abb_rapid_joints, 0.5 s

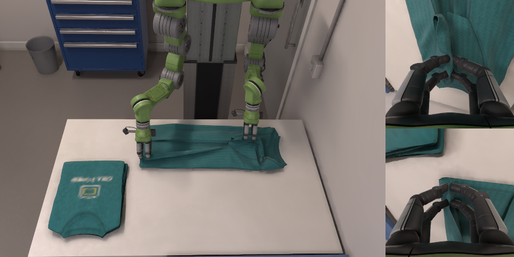R joints 24 -27 38 102 150 116 -58, 424 -313 49, 33 1 -94, -94 5 -33, 0, tips 18 -8 145, 18 7 143, -18 8 143, -18 -8 144. L joints -10 -46 40 121 135 121 141, 345 166 83, 31 1 -95, -95 12 -31, 0, tips 19 9 144, 18 -7 143, -18 -8 144, -18 8 144. Torso joints 727. Base. Camera 1396 -152 1336, -66 3 -75, 2 100 3
T_ROB_R: MoveAbsJ [24.2,-27.5,37.7,101.9,149.8,115.5,-58.1], vmax, fine, tool0;
T_ROB_R: g_MoveTo 0.0;
T_ROB_R: Set_thumb [18.2,-7.9,144.7];
T_ROB_R: Set_index [18.4,7.1,143.4];
T_ROB_R: Set_middle [-18.4,7.6,143.5];
T_ROB_R: Set_ring [-18.4,-8.3,144.4];
T_ROB_L: MoveAbsJ [-9.9,-45.9,40.3,121.0,135.3,120.7,141.0], vmax, fine, tool0;
T_ROB_L: g_MoveTo 0.0;
T_ROB_L: Set_thumb [18.6,8.7,144.3];
T_ROB_L: Set_index [18.4,-7.0,143.4];
T_ROB_L: Set_middle [-18.4,-8.4,144.1];
T_ROB_L: Set_ring [-18.4,8.0,143.9];
Set_torso [726.6];
Set_base [0.0,0.0,0.0];

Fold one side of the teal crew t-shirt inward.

T_ROB_R: MoveAbsJ [25.2,-28.8,35.2,103.6,153.7,110.2,-56.5], vmax, fine, tool0;
T_ROB_R: Set_thumb [18.3,21.5,124.3];
T_ROB_R: Set_index [18.4,-31.7,113.5];
T_ROB_R: Set_middle [-18.4,-31.5,113.4];
T_ROB_R: Set_ring [-18.4,32.8,112.9];
T_ROB_L: MoveAbsJ [-10.8,-48.0,33.7,123.9,139.9,112.0,146.6], vmax, fine, tool0;
T_ROB_L: Set_thumb [18.4,-20.1,124.5];
T_ROB_L: Set_index [18.4,32.0,113.4];
T_ROB_L: Set_middle [-18.4,32.8,112.7];
T_ROB_L: Set_ring [-18.4,-32.5,113.1];
Set_base [-0.2,0.0,0.0];
